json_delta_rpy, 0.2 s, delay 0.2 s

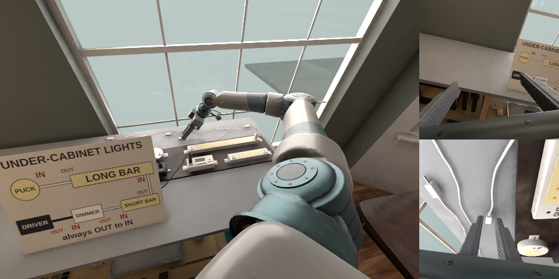R 629 -485 36, 46 33 -83, -58 81 0, 26. L 461 471 274, 76 -55 -35, -45 -83 32, 128. Base. Head -50 41. Camera 107 -65 571, 48 -58 -65, -77 -64 0

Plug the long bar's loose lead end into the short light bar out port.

{"right": {"position": {"x": 1.6, "y": 0.7, "z": -2.7}, "rotation": {"roll": 0.1, "pitch": 0.3, "yaw": 0.1}}}
